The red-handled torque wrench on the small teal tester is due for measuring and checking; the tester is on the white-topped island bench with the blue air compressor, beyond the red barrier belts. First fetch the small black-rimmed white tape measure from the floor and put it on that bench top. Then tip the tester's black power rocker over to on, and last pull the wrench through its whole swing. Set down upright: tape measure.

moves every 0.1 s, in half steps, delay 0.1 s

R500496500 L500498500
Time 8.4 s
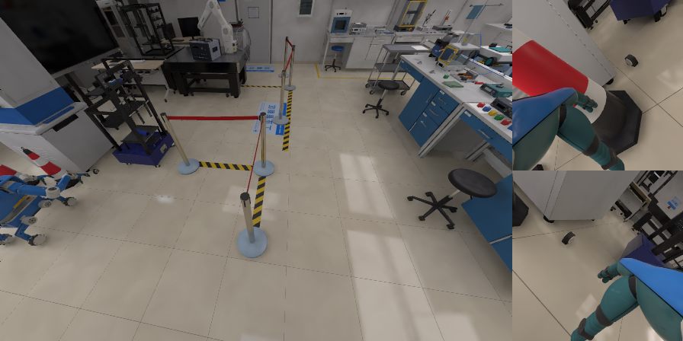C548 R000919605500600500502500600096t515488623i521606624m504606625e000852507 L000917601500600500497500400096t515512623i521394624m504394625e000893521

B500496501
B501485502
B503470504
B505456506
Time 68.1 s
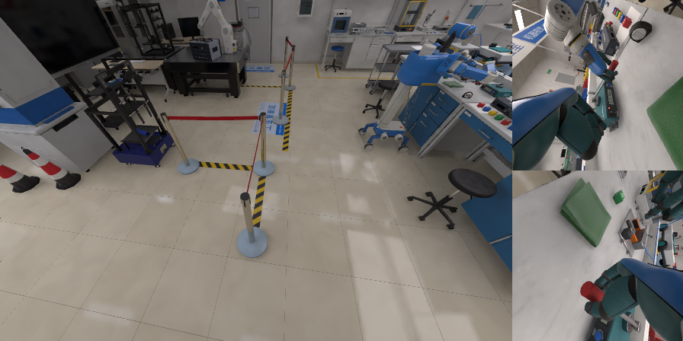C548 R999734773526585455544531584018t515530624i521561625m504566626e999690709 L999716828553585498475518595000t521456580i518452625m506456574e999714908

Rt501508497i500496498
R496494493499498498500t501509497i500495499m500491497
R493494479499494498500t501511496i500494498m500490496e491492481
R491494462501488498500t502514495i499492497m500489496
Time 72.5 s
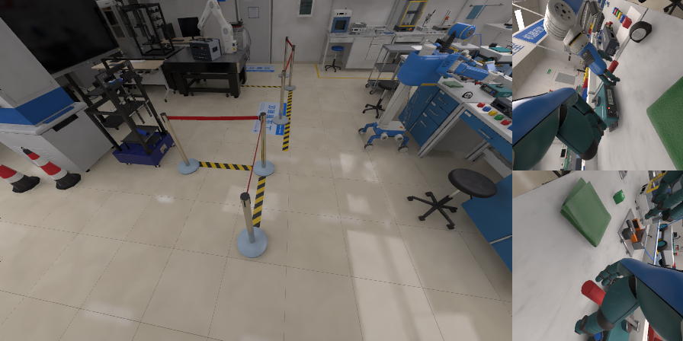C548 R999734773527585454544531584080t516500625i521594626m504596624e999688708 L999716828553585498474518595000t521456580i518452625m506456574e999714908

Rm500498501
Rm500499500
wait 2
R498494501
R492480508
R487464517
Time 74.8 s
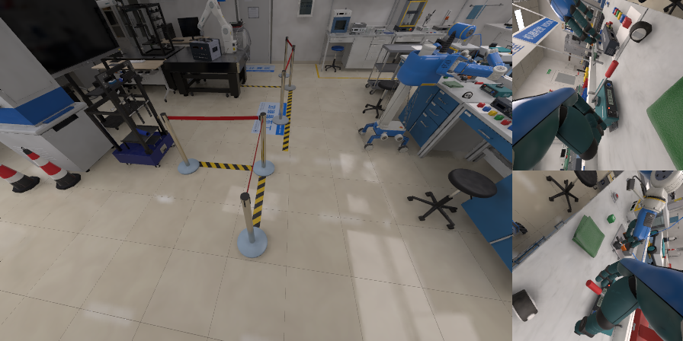C548 R999704767527585454544531584080t516500625i521594626m504594625e999674695 L999716828553585498474518595000t521456580i518452625m506456574e999714908

hold
hold
hold
hold
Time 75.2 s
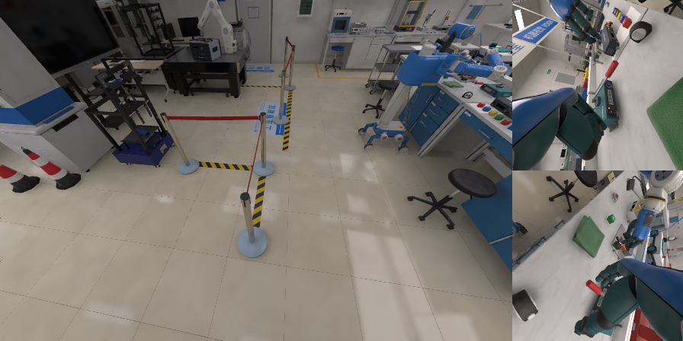C548 R999704767527585454544531584080t516500625i521594626m504594625e999674695 L999716828553585498474518595000t521456580i518452625m506456574e999714908

hold
R498498499
hold
hold
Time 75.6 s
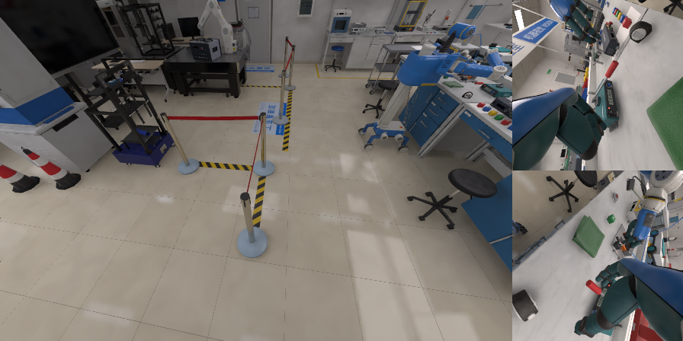C548 R999704767527585454544531584080t516500625i521594626m504594625e999674695 L999716828553585498474518595000t521456580i518452625m506456574e999714908

done
